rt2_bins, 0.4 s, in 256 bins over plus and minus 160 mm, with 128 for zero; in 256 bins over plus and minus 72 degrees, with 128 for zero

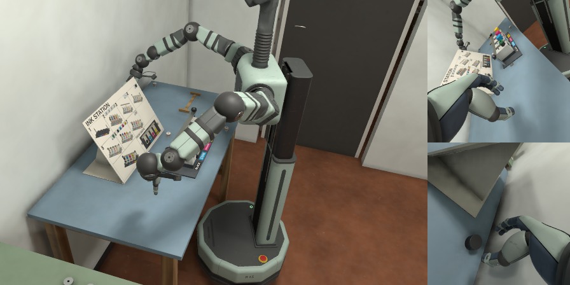R 620 -325 913, 9 -8 -99, 61 79 0, 53, tips 12 7 104, 20 72 106, 6 72 105, -8 34 55. L 454 428 1011, 0 0 -100, 0 100 0, 39, tips 13 -14 105, 20 -65 105, 5 -65 105, -8 -34 56. Base. Camera 395 1328 1864, -11 -80 -59, -99 8 7

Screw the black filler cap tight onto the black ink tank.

0 130 133 124 128 128 128 88 128 128 128 128 128 128 128 128 128 128 128 128 128 128 128 128 128 128 134 128 128 128 128 128 128 128 128 128 128 128 128 128 128 128
